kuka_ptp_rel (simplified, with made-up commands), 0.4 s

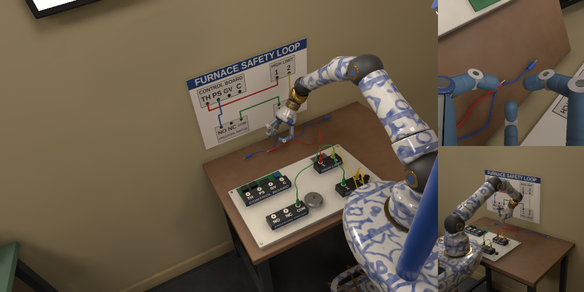R joints 9 56 14 73 30 57 -51, 634 145 104, 0 60 -80, 85 43 32, 34, tips 0 -25 133, 22 13 133, -21 12 132. Torso joints 530. Base. Camera -289 593 947, 76 -16 -63, -35 -92 -19

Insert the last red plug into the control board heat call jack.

PTP_REL {A1 -0.65, A2 6.24, A3 -0.08, A4 -3.87, A5 -0.08, A6 -1.33, A7 -0.52}
GRIP(34.0)
